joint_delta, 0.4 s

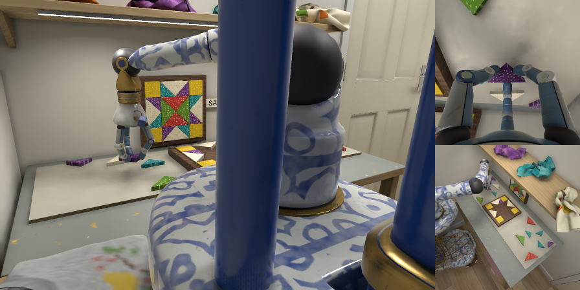R joints 31 80 79 90 -81 78 -8, 568 113 66, 1 1 -100, 40 92 1, 29, tips 0 -24 147, 18 11 146, -19 11 146. Torso joints 543. Base. Camera -238 275 339, 84 -45 -29, -47 -88 2

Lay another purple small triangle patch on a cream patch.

R594507511479498517270485t500504498i496498498m504497498 T501 B500500500
